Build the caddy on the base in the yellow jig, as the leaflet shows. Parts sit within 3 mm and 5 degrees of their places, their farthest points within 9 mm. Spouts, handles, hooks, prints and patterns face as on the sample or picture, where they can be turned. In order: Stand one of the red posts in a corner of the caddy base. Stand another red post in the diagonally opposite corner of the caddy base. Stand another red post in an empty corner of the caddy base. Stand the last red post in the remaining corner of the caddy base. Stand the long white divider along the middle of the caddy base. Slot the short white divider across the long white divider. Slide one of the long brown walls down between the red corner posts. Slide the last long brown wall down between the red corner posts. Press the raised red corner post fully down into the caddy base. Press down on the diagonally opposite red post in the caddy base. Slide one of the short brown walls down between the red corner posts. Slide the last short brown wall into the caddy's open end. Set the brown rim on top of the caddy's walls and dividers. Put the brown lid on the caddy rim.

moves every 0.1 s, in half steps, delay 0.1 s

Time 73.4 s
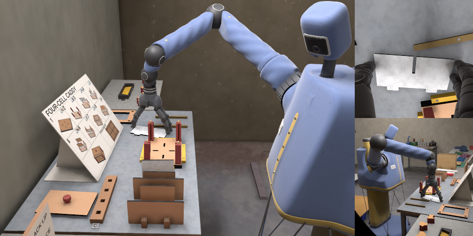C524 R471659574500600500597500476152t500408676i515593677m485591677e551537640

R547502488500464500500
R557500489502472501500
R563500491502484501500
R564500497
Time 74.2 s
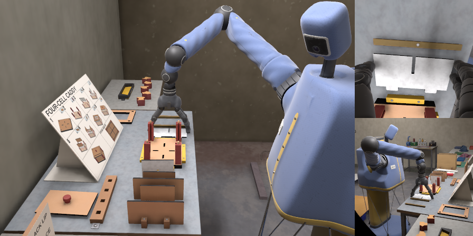C524 R494660572500600500600500499152t500407676i515593677m485591677e562540649

R566500498e537510525
R566500498e538512526
R564500497e538512526
R557500498e535512524
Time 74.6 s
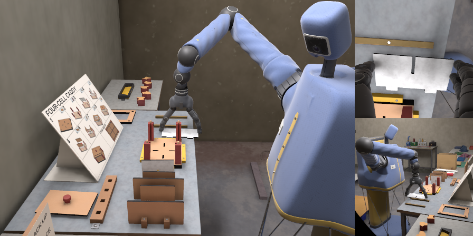C524 R508660572499600500600501499152t500407676i515593677m485591677e570541654

R548500498e528512521
R533500497e518508513
R521500497
R511500496
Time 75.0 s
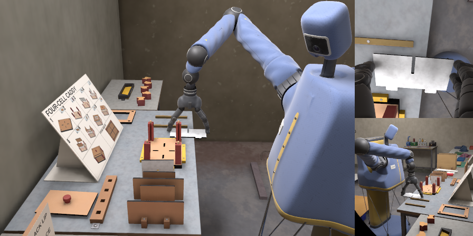C524 R516660572499600500600501499152t500407676i515593677m485591677e575542657

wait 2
Rt500502501m500498501
R504498497t500501500m500499500
R504496497t500499500i500501500m500501500
R502492496t500498499i500503499m500503500
R501478498t500496498i500504497m500504499
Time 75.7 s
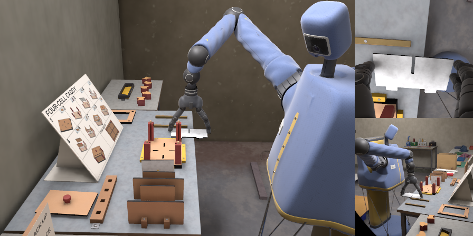C524 R517659572500600501600500499152t500406676i515592677m485591677e576542657

R501460498498500499500t500493496i500507495m500508496
R506440501499508493500i500505497e524480501
R513432505500518487500t500507502i500496503m500493502e521472495
R515444505498526481500t500518504i500489505m500486504e513480496
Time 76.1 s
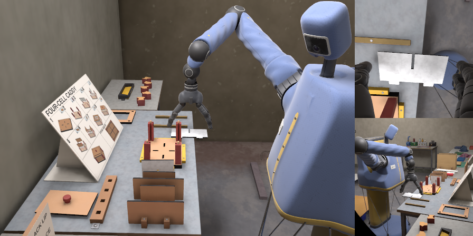C524 R518652572502600500600498497152t500400672i515598673m485598674e579539657

R516466508497530479500t500517504i500487504m500487504e507494499
R517480511496530478500t500507502i500487502m500491502
R519484512496530478500t500492500i500487500m500487500
R520488510494530477500i500488500m500488500
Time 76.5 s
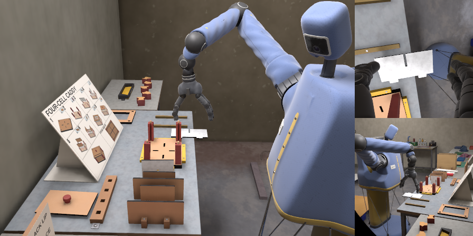C524 R521644574515599496596484477146t500417676i515585678m485585678e581536657

R520490510493532479500t500500499i500488500m500489500
R520492510490532479500t500512500i500488500m500489500
R520492510489530481500t500513500i500488500m500488500e524530523
R521494511489530481500t500512500i500488500m500489500e529530523
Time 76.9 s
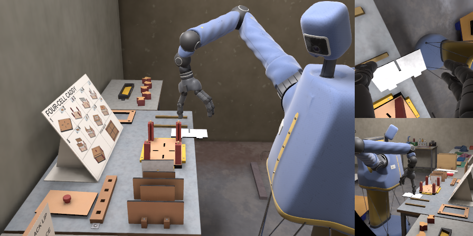C524 R526641576528595485584468456134t500414677i515570678m485571678e584541660

R520494510488530480500t500511500i500488500m500489500
R519498512485530481500t500510500i500488500m500488500
R516498513485530481500t500510500i500488500m500488500
R517500511484530483500t500511500i500488500m500488500
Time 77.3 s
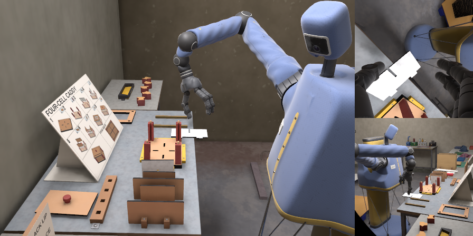C524 R530641579536588469567452443105t500429677i515556678m485557678e591549666

R515502510483530485500t500511500i500488500m500488500
R513504509483528485500t500511500i500488500m500488500
R513506509480528486500t500511500i500488500m500488500
R512510508479528487500t500511500i500488500m500488500
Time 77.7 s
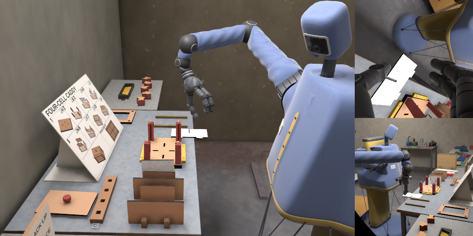C524 R533641581537578450547438437079t500441677i515542678m485543678e601562672

R511512510479530489500t500511500i500488500m500488500
R509512509477528488500t500512500i500488500m500487500
R509514509476528490500t500512500i500495500m500494500
R508516506476528490500t500512500i500495500m500494500
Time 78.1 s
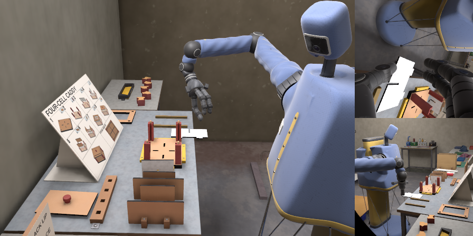C524 R534643583531566431527425440052t500454677i515528678m485529678e615578678

R508520506475528492500t500512500i500497500
R505520507474528494500t500512500
R504522509475528496500t500502499m500498499
R503524508475528496500t500508497i500492497m500492497
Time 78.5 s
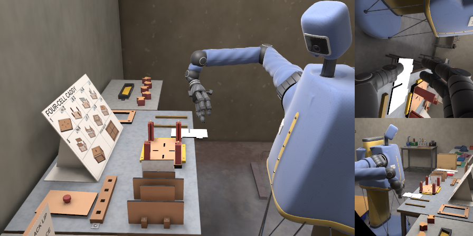C524 R535647584519550415511413452032t500469677i515524678m485523678e632595680

R502526505474528498500t500505500i500499500m500499500e589566491
R500528504473528500500t500509498i500495498m500495498
R502532505470530501500t500514496i500491497m500491497
R501532507470528501500t500498501i500502501m500502501e586540476
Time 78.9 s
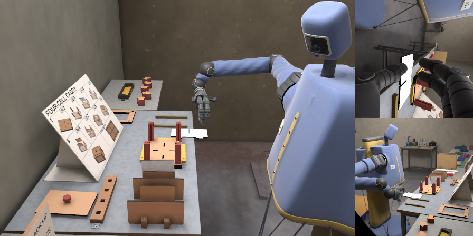C524 R535653586503533406501405467021t500476676i515520677m485520677e649608678

R499530506471528503500t500497502i500505502m500506502e574520482
R498532504473528504500m500508503e569510479
R499530502475528505500e558510482
R501524503479522505500e543508486
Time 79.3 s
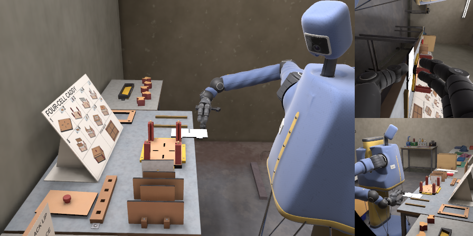C524 R534660587484512402498401488022t500477676i515521678m485521678e665614674

R501514503487514504500e521502493
R500508500492508503500e511496496
Re503494499
hold
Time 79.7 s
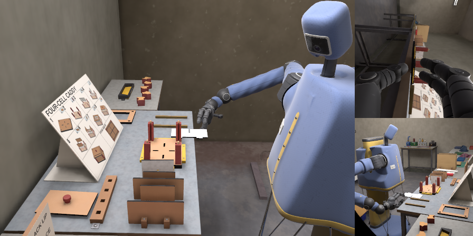C524 R533663588473501404500400499023t500476676i515522678m485522678e670614672

R501496498500502500500
hold
hold
hold
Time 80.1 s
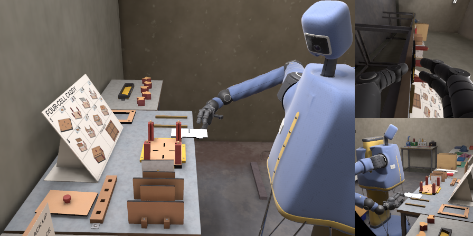C524 R533664588472500404500400500023t500476676i515522678m485522678e671614672

hold
R500498487e491490504
R497498474e483486507
R496500464e475480510
R494498459t500503500i500497500m500497500e472476511
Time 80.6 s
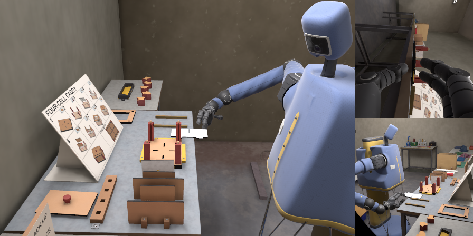C524 R533664586472500404500400500023t500476676i515522678m485522678e669612673

R493500461t500504499i500496499m500496499e472478511
R494498468t500502500i500497500m500497500e473482509
R495498475t500505499i500496499m500495499e479486507
R497498479t500511496i500491497m500491497e482492504
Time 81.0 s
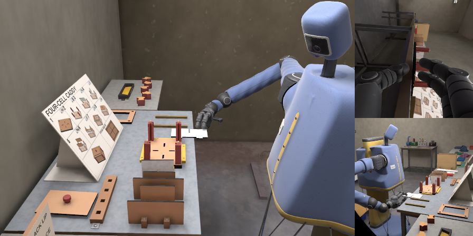C524 R531664578472500404500400500017t500479676i515519678m485519678e663608675

R500498487t500501500i500499500m500498500e492494503
Rt500497502i500502501m500503501
Rt500493503i500505502
R501498498t500500502i500498501m500498501
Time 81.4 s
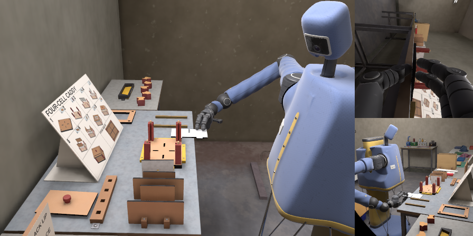C524 R531664575472500404500400500010t500483675i515516677m485515677e660606676

Rt500504500
Rt500505500i500495500m500495500
Rt500506500i500495500m500495500
Rt500505500i500495500m500495500
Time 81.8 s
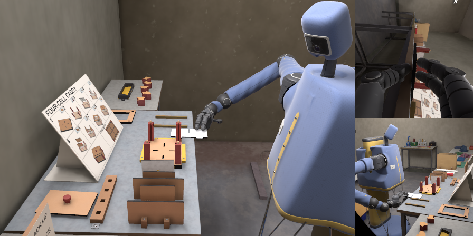C524 R530664575472500404500400500008t500484677i515515678m485514678e660606676

Rt500505500i500495500m500495500
Rt500505498i500497499m500496499
Rt500514493i500490495m500489495
Rt500523487i500482491m500482491
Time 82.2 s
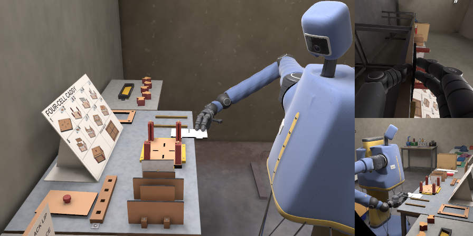C524 R531664575472500404500400500002t500487677i515512679m485511679e660606676

Rt500526485i500480490m500480489
Rm500479490
Ri500480491
Rt500525487
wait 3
R501480498
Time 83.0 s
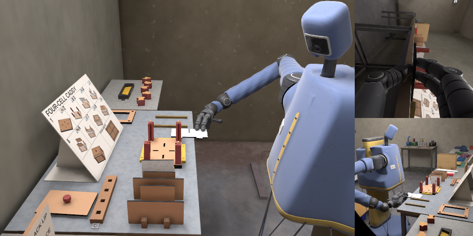C524 R531664575472500404500400500000t500489676i515511678m485511678e660606676

R501458498502500501500
R496440498509496500500
R491432500517490497500
R486434502525486495500
